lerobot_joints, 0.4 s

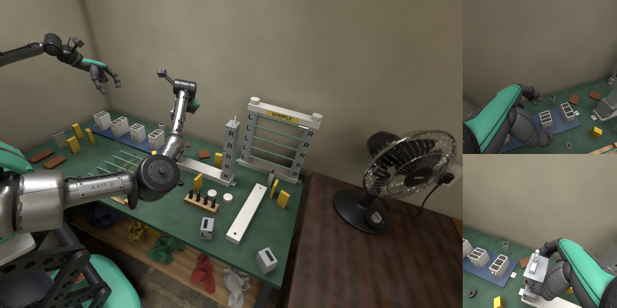R joints 76 19 -53 71 66 -66 32, 645 12 272, -13 44 -89, 96 28 0, 46, tips 14 16 124, 24 77 125, 6 77 125, -10 43 56, -22 42 51. L joints 48 79 -26 117 73 -67 63, 518 300 318, 15 -42 -90, -94 -34 0, 65, tips 15 -6 124, 24 -86 125, 6 -87 125, -10 -41 66, -22 -39 59. Torso joints 253. Base. Camera 121 -642 721, 65 45 -62, 63 -77 10
{"right_j1.pos": 76.5, "right_j2.pos": 19.4, "right_j3.pos": -52.6, "right_j4.pos": 71.1, "right_j5.pos": 66.2, "right_j6.pos": -65.9, "right_j7.pos": 32.5, "right_grip.pos": 47, "right_thumb_x.pos": 14.0, "right_thumb_y.pos": 16.3, "right_thumb_z.pos": 124.1, "right_index_x.pos": 23.8, "right_index_y.pos": 76.6, "right_index_z.pos": 125.3, "right_middle_x.pos": 6.0, "right_middle_y.pos": 77.1, "right_middle_z.pos": 125.2, "right_ring_x.pos": -10.3, "right_ring_y.pos": 43.0, "right_ring_z.pos": 56.2, "right_little_x.pos": -22.0, "right_little_y.pos": 41.7, "right_little_z.pos": 51.3, "left_j1.pos": 47.9, "left_j2.pos": 79.2, "left_j3.pos": -25.9, "left_j4.pos": 117.1, "left_j5.pos": 73.1, "left_j6.pos": -66.5, "left_j7.pos": 62.8, "left_grip.pos": 68, "left_thumb_x.pos": 15.0, "left_thumb_y.pos": -6.3, "left_thumb_z.pos": 124.2, "left_index_x.pos": 23.8, "left_index_y.pos": -86.4, "left_index_z.pos": 125.2, "left_middle_x.pos": 6.0, "left_middle_y.pos": -87.0, "left_middle_z.pos": 124.8, "left_ring_x.pos": -9.7, "left_ring_y.pos": -40.5, "left_ring_z.pos": 66.1, "left_little_x.pos": -21.5, "left_little_y.pos": -39.3, "left_little_z.pos": 59.2, "t1.pos": 252.7, "forward.pos": 0.0, "left.pos": 0.0, "turn_left.pos": 0.0}

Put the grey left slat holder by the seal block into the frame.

{"right_j1.pos": 69.2, "right_j2.pos": 20.1, "right_j3.pos": -55.6, "right_j4.pos": 70.3, "right_j5.pos": 64.3, "right_j6.pos": -57.5, "right_j7.pos": 30.0, "right_grip.pos": 32, "right_thumb_x.pos": 19.0, "right_thumb_y.pos": 56.3, "right_thumb_z.pos": 111.1, "right_index_x.pos": 21.4, "right_index_y.pos": 55.2, "right_index_z.pos": 120.6, "right_middle_x.pos": 5.2, "right_middle_y.pos": 56.5, "right_middle_z.pos": 119.2, "right_ring_x.pos": -10.5, "right_ring_y.pos": 43.2, "right_ring_z.pos": 56.1, "right_little_x.pos": -21.4, "right_little_y.pos": 41.2, "right_little_z.pos": 51.6, "left_j1.pos": 47.7, "left_j2.pos": 79.4, "left_j3.pos": -25.9, "left_j4.pos": 117.2, "left_j5.pos": 73.2, "left_j6.pos": -66.3, "left_j7.pos": 62.8, "left_grip.pos": 68, "left_thumb_x.pos": 15.1, "left_thumb_y.pos": -6.0, "left_thumb_z.pos": 124.2, "left_index_x.pos": 23.7, "left_index_y.pos": -87.2, "left_index_z.pos": 125.2, "left_middle_x.pos": 6.0, "left_middle_y.pos": -87.8, "left_middle_z.pos": 124.8, "left_ring_x.pos": -9.7, "left_ring_y.pos": -40.5, "left_ring_z.pos": 66.3, "left_little_x.pos": -20.8, "left_little_y.pos": -39.4, "left_little_z.pos": 59.4, "t1.pos": 253.2, "forward.pos": -0.1, "left.pos": -0.1, "turn_left.pos": 0.0}
